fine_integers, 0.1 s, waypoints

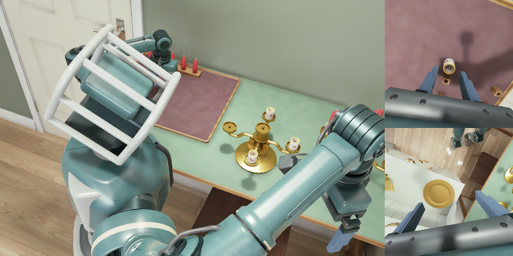R 372 -305 473, 0 0 -100, 0 100 0, 110. L 223 583 71, 0 0 -100, -86 52 0, 45. Base. Camera 58 -603 1040, 17 68 -71, 98 -20 4
37167,-30475,47264,1,-31414,-8,11000,22347,58250,7050,-15459,27327,2,4497,0,0,0

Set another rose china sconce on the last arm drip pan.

37164,-30465,47268,1,-31415,-7,11000,22268,58204,4405,-15465,27317,-7,4497,1,-40,-5
